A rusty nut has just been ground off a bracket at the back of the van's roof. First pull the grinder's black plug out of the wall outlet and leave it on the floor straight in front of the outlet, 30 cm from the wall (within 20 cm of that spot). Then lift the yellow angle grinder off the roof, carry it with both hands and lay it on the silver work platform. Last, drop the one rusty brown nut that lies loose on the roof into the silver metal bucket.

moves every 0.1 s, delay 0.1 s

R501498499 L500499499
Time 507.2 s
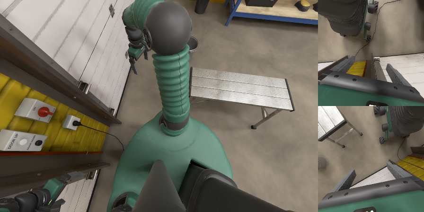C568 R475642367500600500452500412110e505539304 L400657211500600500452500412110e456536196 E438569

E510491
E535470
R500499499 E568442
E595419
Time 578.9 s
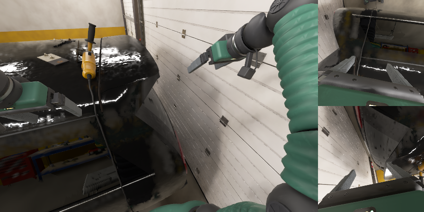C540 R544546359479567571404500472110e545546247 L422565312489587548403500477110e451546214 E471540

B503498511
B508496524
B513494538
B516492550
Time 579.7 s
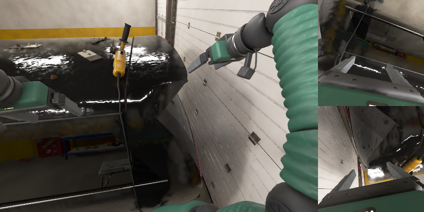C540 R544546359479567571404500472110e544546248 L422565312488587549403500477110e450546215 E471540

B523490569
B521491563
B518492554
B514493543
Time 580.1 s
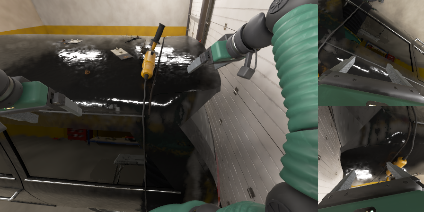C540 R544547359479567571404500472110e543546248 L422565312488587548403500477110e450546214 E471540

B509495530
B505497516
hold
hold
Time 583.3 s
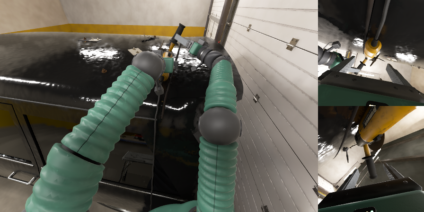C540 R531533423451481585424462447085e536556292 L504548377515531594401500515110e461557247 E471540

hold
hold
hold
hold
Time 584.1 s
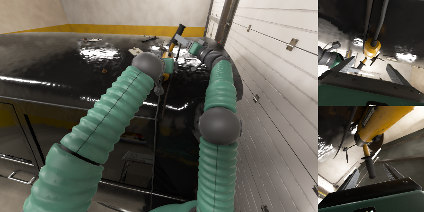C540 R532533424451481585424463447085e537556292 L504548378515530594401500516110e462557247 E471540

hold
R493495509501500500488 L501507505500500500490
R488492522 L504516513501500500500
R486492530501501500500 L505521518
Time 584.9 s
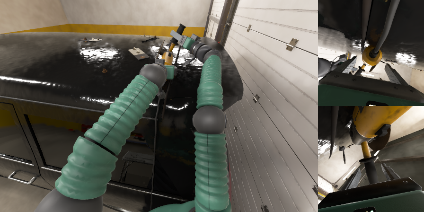C540 R525530438451480585423464447073e538567307 L506558386515530594401500515100e465562253 E471540

L504514509
L502508503
hold
L498498496
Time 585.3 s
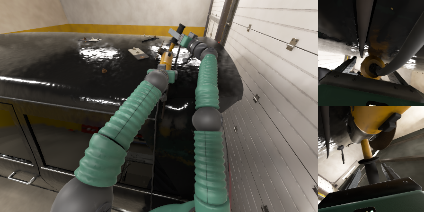C540 R524529441451479585423464447073e540572311 L508565391515529595401500515100e466566257 E471540

R498498496501500500460 L498498497501500500460
R499498497500500500460 L499499498500500500460
R499499497500500500460 L499499497500500500460
R500499497500500500460 L499499497500500500460
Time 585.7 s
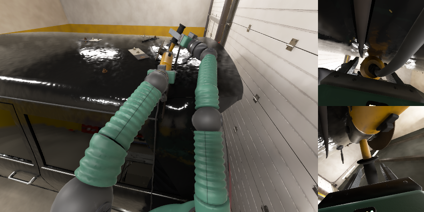C540 R524528441451478585423464447057e540572312 L508565392515529595401500515077e467566258 E471540

R500499496500500500460 L500498497500500500460
R500498496500500500490 L500498497500500500490
R500498496500500500490 L500498497500500500490
R500498496500500500490 L500498497501500499490
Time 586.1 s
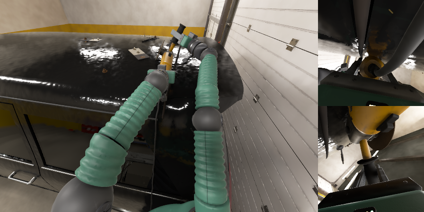C540 R524529441451479585423464447034e540572312 L508565392515529595401500515062e467566257 E471540

hold
hold
hold
hold
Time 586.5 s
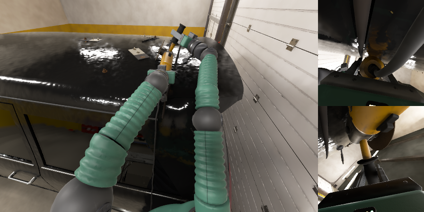C540 R524529441451479585423464447035e540572312 L508565392514528595401500515062e467565257 E471540

hold
hold
hold
hold
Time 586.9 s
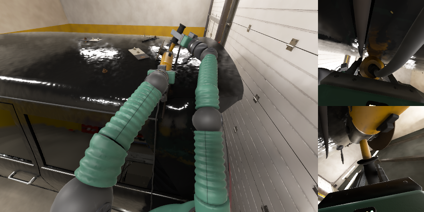C540 R524529441451479585423464447035e540572312 L508565392515528595401500515062e467565257 E471540

hold
hold
hold
hold
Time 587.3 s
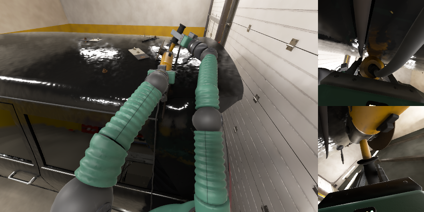C540 R524529441451479585423464447035e540572312 L508565392515528595401500515062e467565257 E471540

hold
R500492493 L499492493
R499486488 L499486489
R499479483 L499480484
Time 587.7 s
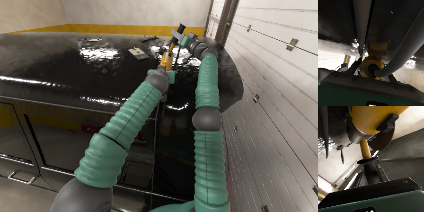C540 R524528440451479585423464447035e540570310 L508564390515529594401500516062e466565255 E471540

R497475478 L497477481501500501500
R497472476 L497475478
R497473477 L496477479
R498482483 L497485484502500501500
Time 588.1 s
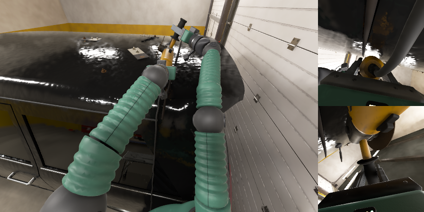C540 R523521435451479585423465447035e539567305 L508557385515530594401501516062e465562251 E471540

hold
hold
hold
hold
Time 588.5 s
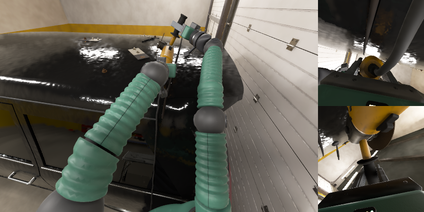C540 R523519434451479585423465447035e539567306 L508555384515529594401501516062e465561251 E471540

hold
hold
hold
hold
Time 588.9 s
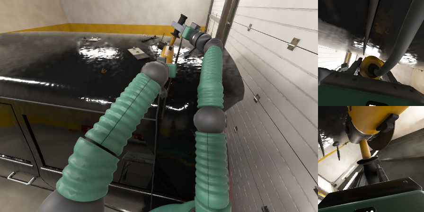C540 R523519434451479585423464447035e539566305 L508556384515530594401501516062e465561250 E471540

hold
R499495493
hold
hold
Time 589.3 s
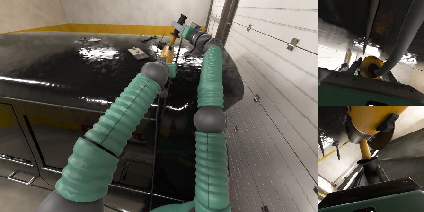C540 R523519434451479585423464447035e539566305 L508555384515529594401501516062e465561251 E471540

hold
hold
hold
B499502496
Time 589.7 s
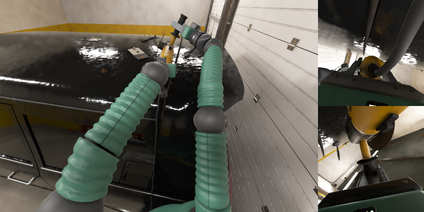C540 R523519434451479585423464447035e539566305 L508556384515529594401501516062e465561251 E471540

B497508485
B494515472
B491522460
B488527449
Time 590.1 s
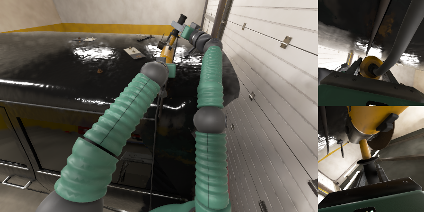C540 R523520433451479585423464447035e538566302 L507556384515530594401501516062e464561248 E471540

B486532440
B485536433
B485539428
B484540425
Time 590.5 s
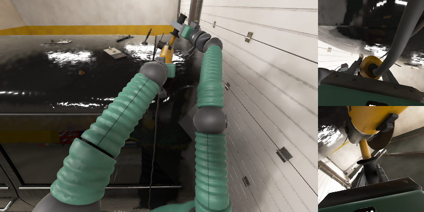C540 R522519433451479585423464447035e536565303 L507555383515529594401501516062e462560249 E471540

B484539426
B485537429
B486534435
B488530442
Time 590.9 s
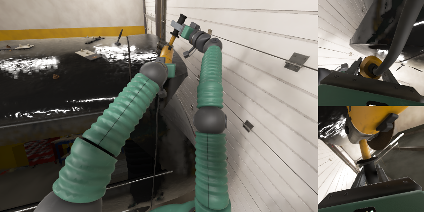C540 R522518434451479585423465447035e540566303 L507555384515529594401501516062e464561251 E471540

B490525452
B492520463
B494513476
B497506488
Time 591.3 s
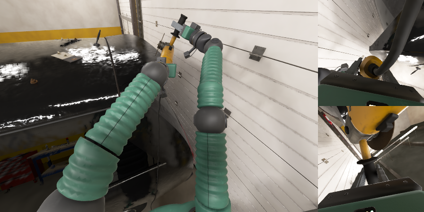C540 R523518434451479585423465447035e540567306 L508555385515529594401501516062e465562253 E471540

B497503492
B494505484
B489510471
B484515458
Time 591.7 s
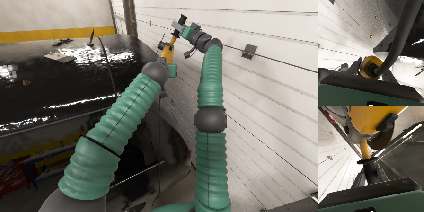C540 R523520434451479585423464447035e542567302 L508556384515530594401501516062e467562249 E471540

B480519447
B477522438
B475525431
B473526428
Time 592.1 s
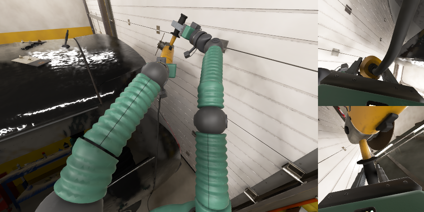C540 R523519433451479585423464447035e538565302 L507556383515530594401501516062e463561248 E471540

B473526427
B474525428
B476523433
B478521440
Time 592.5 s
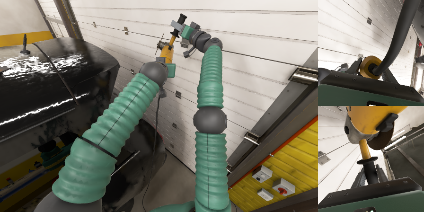C540 R522518433451479585423465447035e540566303 L507555384515529594401501516062e464561250 E471540

B481517449
B485513461
B490509474
B495505487
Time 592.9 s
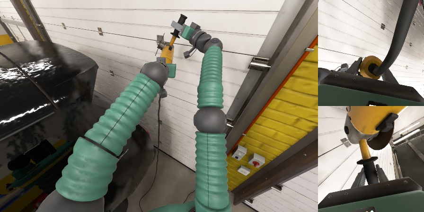C540 R523518434451479585423465447035e539567307 L507555384515529594401501516062e464561252 E471540

B497502492
B494501486
B487502473
B481503460
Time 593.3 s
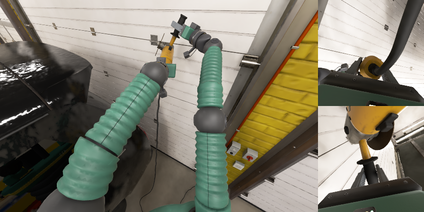C540 R523520434451480585423464447034e543567303 L508556384515530594401501516062e468562249 E471540

B476504448
B471505439
B467506432
B465507428
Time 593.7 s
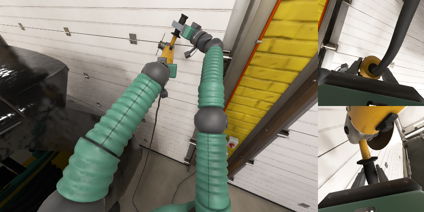C540 R524519433451479585423464447034e543566300 L508556384515530594401501516062e467561248 E471540

B465507427
B465507428
B467507431
B470506437
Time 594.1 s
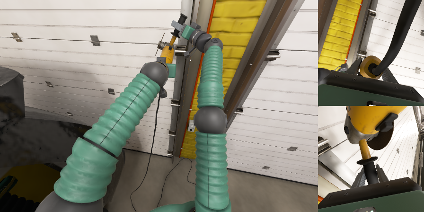C540 R522519433451479585423464447034e540566301 L507556384515530594401501516062e464561249 E471540

B475505445
B479504455
B484502467
B491501481
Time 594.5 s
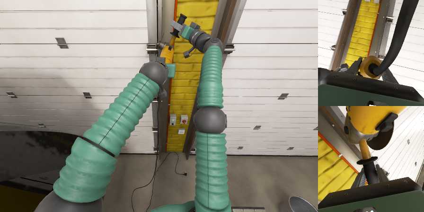C540 R522518433451479585423464447034e537566306 L507555384515529594401501516062e463561252 E471540

B497500491
B496498490
B491495480
B485493467
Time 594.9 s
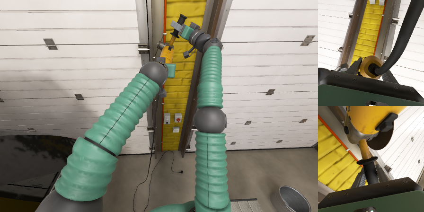C540 R522519434451479585423464447034e539567306 L507556384515530594401501516062e465561251 E471540

B480490454
B474488443
B470487436
B468486430
